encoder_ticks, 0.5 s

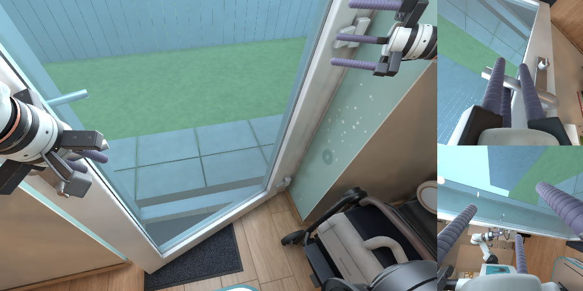R joints 152 100 48 102 136 64 -53, 580 -413 1168, 58 81 -7, 72 -55 -42, 116. L joints 156 61 62 141 -40 -91 148, 411 165 1070, 39 -9 -92, -66 67 -35, 30. Torso joints 640. Camera 128 -16 1393, 62 -14 -77, -21 -98 0
3778,3190,2593,3212,3598,2775,1440,116,3827,2739,2748,3649,1588,1009,3730,30,640

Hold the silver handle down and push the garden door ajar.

3778,3189,2593,3212,3598,2775,1439,116,3830,2732,2746,3649,1586,1007,3740,58,640
